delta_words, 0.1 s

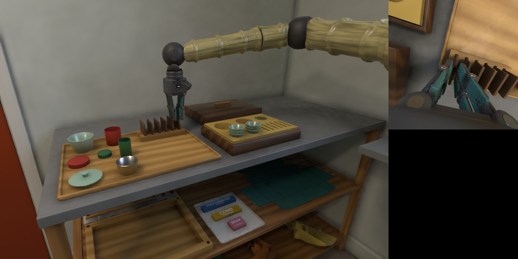R -76 269 876, 0 100 0, -89 0 -45, 16. Camera 349, 0 36 93, 100 1 0

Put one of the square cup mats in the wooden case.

R down 7
